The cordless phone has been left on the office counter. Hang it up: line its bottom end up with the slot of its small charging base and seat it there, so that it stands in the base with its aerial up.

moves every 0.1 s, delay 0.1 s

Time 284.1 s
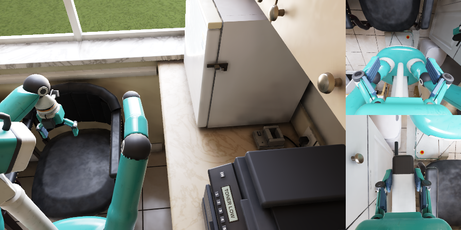C548 R464736410507587451401500485046e473671370 L400688396500600500600500510096e360660344

R500477500e500480500 L500478499e500480500
R500477500e500480500 L500478500e500480500
R500478499e500480500 L501479500e500480500
R500480499e500480500 L500480499e499479500
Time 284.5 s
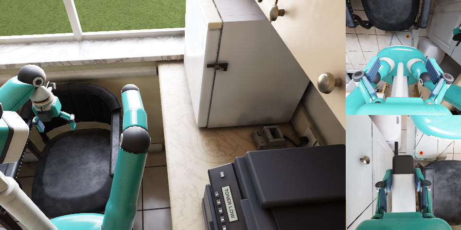C548 R464727410507587451401500485046e473662370 L400679396500600500600500510096e360652344

R500479499e500480500 L500479499e499479500
R500477500e500480500 L500477499e500479500
R500477500e500479500 L500477499e500480500
R500478500e500480500 L500478500e500480500
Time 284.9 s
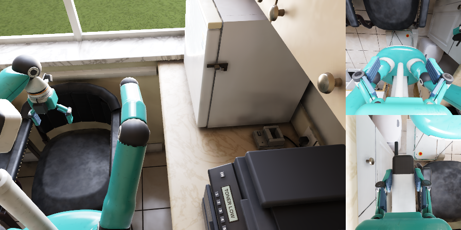C548 R464718410507587451401500485046e473653370 L400670396500600500600500510096e360643344

R500478499e500480500 L500479500e500480500
R500479499e500480500 L500480499e499480500
R500480499e500480500 L500480499e499480499
R500479500e500480501 L500479499e499480500
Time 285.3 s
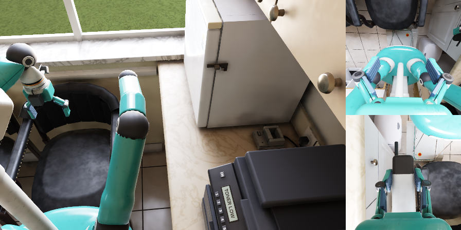C548 R464710410507587451401500485046e473645370 L400662396500600500600500510096e360634344

R500478500e500480500 L500478499e500480500
R500477500e500480500 L500478499e500480500
R500477499e500480500 L500479500e500480500
R500478499e500480500 L500479500e500480500
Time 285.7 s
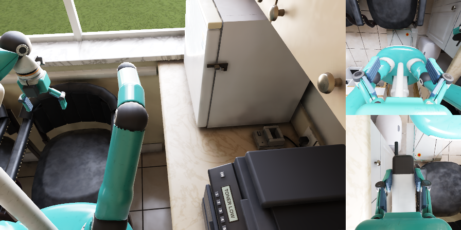C548 R464700410507587451401500485046e473636370 L400653396500600500600500509096e360625344

R500480499e500480500 L500480499e499480499
R500483500e500481501 L500483499e498479498
R500486500e500482502 L500486499e497480498
R500489500e500488501 L500490499e498486499
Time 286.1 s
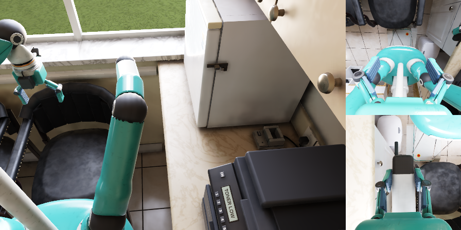C548 R464694410507587451401500485046e473629370 L400646396500600500600500509096e360618344

R500492499e500493500 L500493500e499493500
R500495499
hold
L500498499
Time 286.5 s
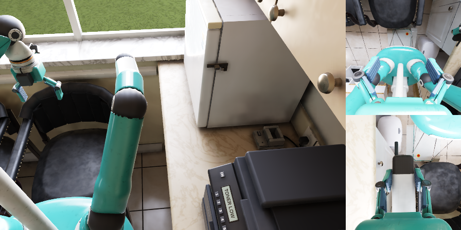C548 R464692410507587451401500485046e473626370 L400644396500600500600500510096e359615344

hold
hold
R508498497500496499500
R516499494499492499500
R524499491498488499500
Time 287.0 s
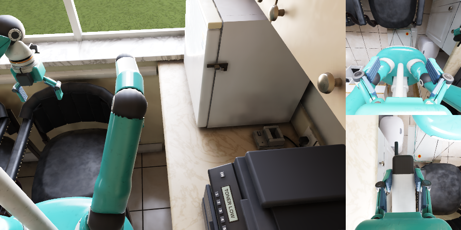C548 R467692409511586450402500480046e474625369 L400644396500600500600500510096e359615344

R530499490498485499500
R533499489498483499500
R534500488498482499500
R535500488498481498500
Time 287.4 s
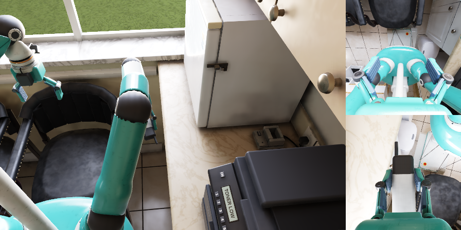C548 R481693404523584452410500456046e477623364 L400644396500600500600500510096e359615344

R535499488498481498500
R535499489498482498500
R535499489498482498500
R535500489498481498500
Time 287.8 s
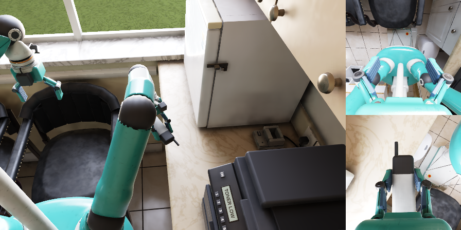C548 R497694400538582457426500433046e481621357 L400644396500600500600500510096e359615344

R535500488499481498500
R535499488499482498500
R534499489499482497500
R534500489499482497500
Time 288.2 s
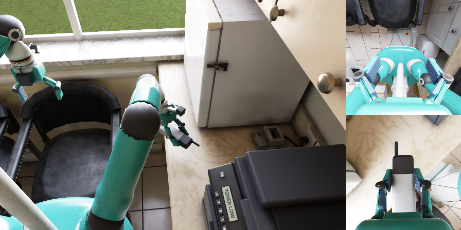C548 R512695395552580468447500415046e484618348 L400644396500600500600500510096e359615344

R534501489499482498500
R534505490499482498500
R533510490500482498500
R532518491500487498500
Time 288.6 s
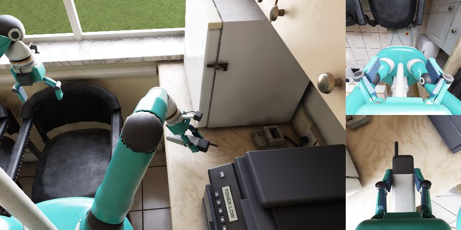C548 R525697391560578480469500405046e485617341 L400644396500600500600500510096e359615344

R529524491500492499500
R523528494
R515527496
R508520498
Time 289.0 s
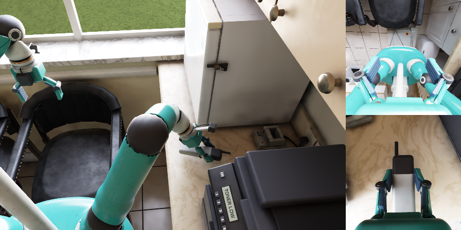C548 R537710387563577486479500402046e489619341 L400644396500600500600500510096e359615344

R504513499
R502506499
R500501500
hold
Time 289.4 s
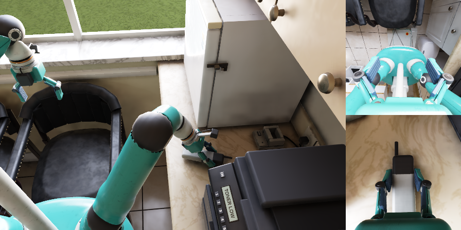C548 R539714387563577486479500402046e490620343 L400644396500600500600500510096e359615344

hold
hold
R500501500
R500503500
R500504499
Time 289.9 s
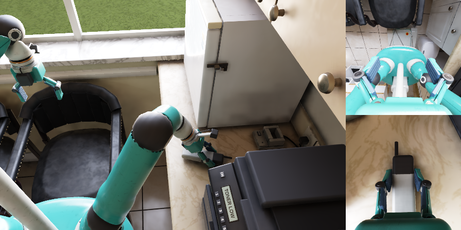C548 R539714387563577486479500402046e490620344 L400644396500600500600500510096e359615344

R500504499
R500504499
R500498500
hold
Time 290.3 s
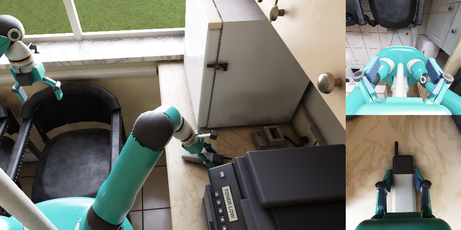C548 R539716387563577486479500402046e491621345 L400644396500600500600500510096e359614344

hold
hold
hold
hold
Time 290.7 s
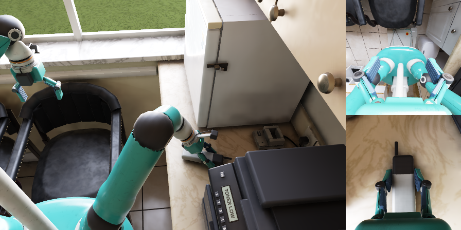C548 R539716387563577486479500402046e491621345 L400644396500600500600500510096e359615344

R500499499500500500524
hold
hold
hold
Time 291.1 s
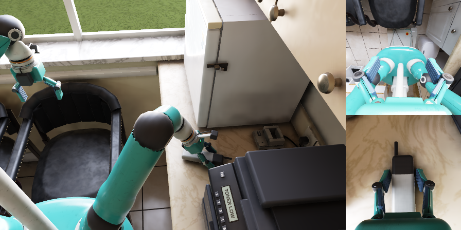C548 R539716387563577486479500402067e491621345 L400644396500600500600500510096e359615344

hold
hold
R500498500500500501500
R499498500501500505500
R499498499502500510500
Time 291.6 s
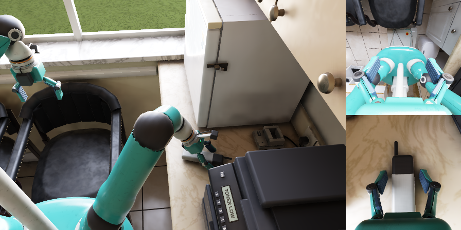C548 R539715387561578486479500402070e491620344 L400644396500600500600500510096e359615344

R499497499503500515500
R498497500504501519500
R498497501505501521500
R498498501505500522500
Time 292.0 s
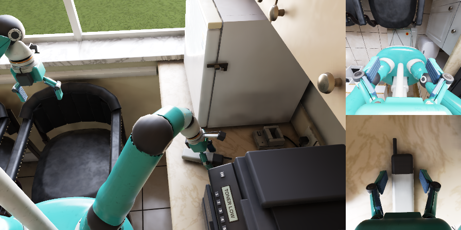C548 R538715387545589489478499402070e490619340 L400644396500600500600500510096e359615344

R498498500505500522500
R497500500505500522500
R497501501505500523500
R497502501505500522500
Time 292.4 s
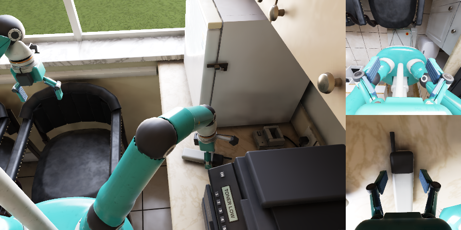C548 R537715387514599496477500403070e493620339 L400644396500600500600500510096e359615344

R498502501505500520500
R498502500504500517500
R498502500503500513500
R498501500502500510500
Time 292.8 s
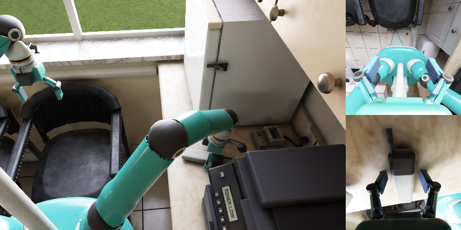C548 R536716388481598504477500403070e501626342 L400644396500600500600500510096e359615344

hold
hold
hold
R500499500500500500460
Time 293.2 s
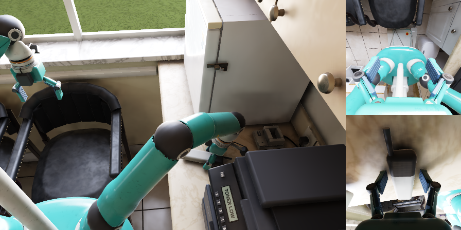C548 R536716388475597505477499403070e502627343 L400644396500600500600500510096e359615344

hold
hold
hold
hold
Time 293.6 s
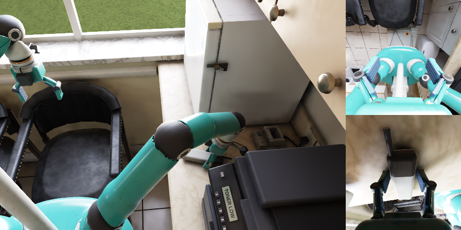C548 R536716388475597505477500403054e502627343 L400644396500600500600500510096e359615344

hold
hold
hold
R501498499500500500500
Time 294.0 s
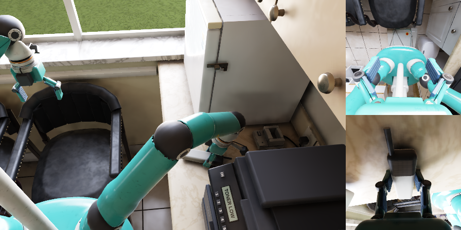C548 R536716388475597506477500403046e502627343 L400644396500600500600500510096e359615344

R502489500
R505477501500500497500
R507468501499499489500
R508462502499497482500
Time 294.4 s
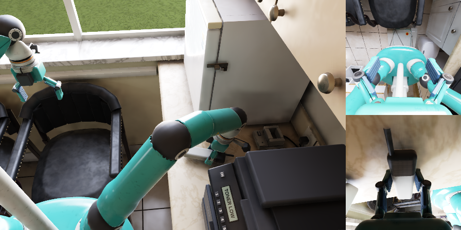C548 R537710388479598505478500403046e501626342 L400644396500600500600500510096e359615344

R508459503499496478500
R509458503498496476500
R511458503498497476500
R514459504499497477500
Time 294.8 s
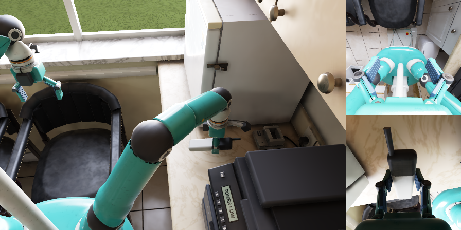C548 R542691390517599502485504401046e488617334 L400644396500600500600500510096e359615344

R520463506499496477500
R526468509498496476500
R533476512498496476500
R537484513498496476500
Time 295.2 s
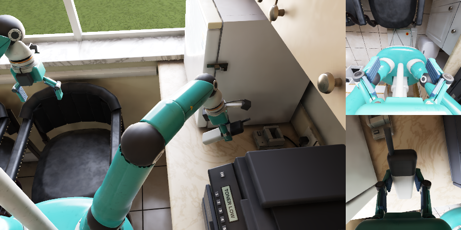C548 R553677393550586502492506400046e486616332 L400644396500600500600500510096e359615344

R540491514498496476500
R540496514499496475500
R540498514499496475500
R540498514498496476500
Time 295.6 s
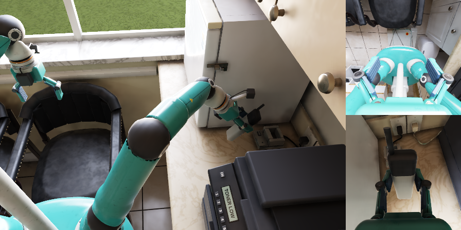C548 R571675400578563503500505400046e490619338 L400644396500600500600500510096e359615344

R540498514498496476500
R540498515498496476500
R541498515498496478500
R540500514499497482500
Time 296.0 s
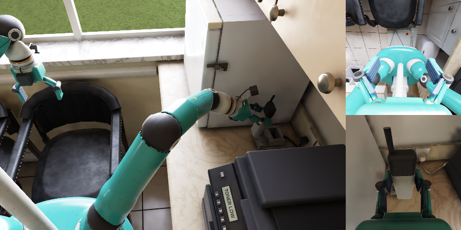C548 R588674407594533507507501400046e497625348 L400644396500600500600500510096e359615344

R537505512500499490500
R532510509
R524511506
R515510503
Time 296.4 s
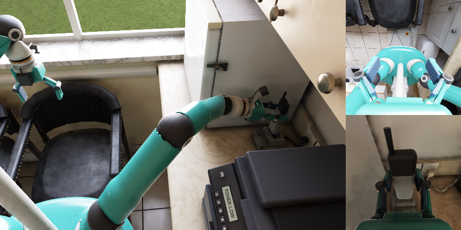C548 R601677412597525508508500400046e503633354 L400644396500600500600500510096e359615344

R507506500
hold
hold
hold
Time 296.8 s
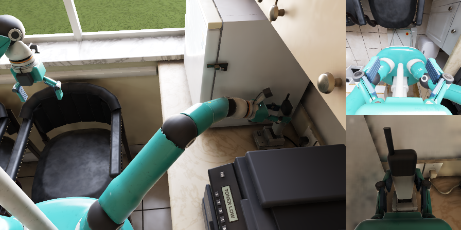C548 R604680412597525508508500400046e506636357 L400644396500600500600500510096e359615344

hold
R500499500
R501501500500499500500
R501503500499499501500
R501504500
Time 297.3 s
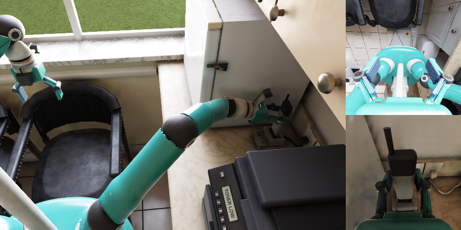C548 R604681412596525508509499400046e506637357 L400644396500600500600500510096e359615344

R501504500
R500504500
R500504499
R500504499
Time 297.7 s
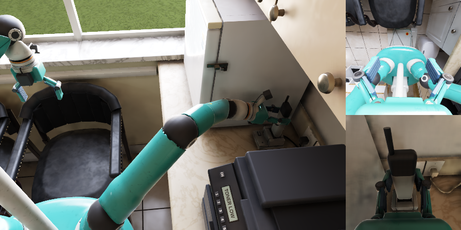C548 R604683413596526508509499400046e507638357 L400644396500600500600500510096e359615344

R500504499
R499504499
R500504499
R500504500
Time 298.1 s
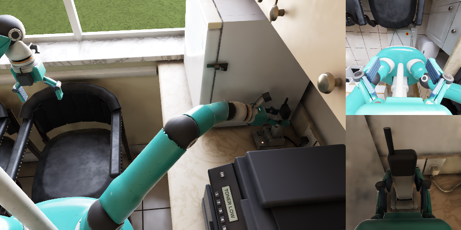C548 R604686412596526508509499400046e507638358 L400644396500600500600500510096e359615344

R500504500
R500504499
R500504499
R500504499
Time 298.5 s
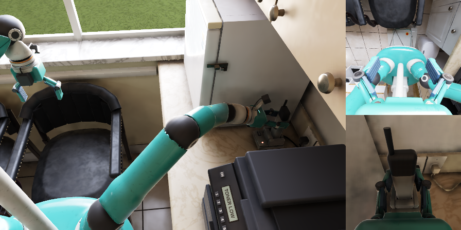C548 R604688412596526508509499400046e508639358 L400644396500600500600500510096e359615344

R499504500
R499504500
R500503500
R500502499
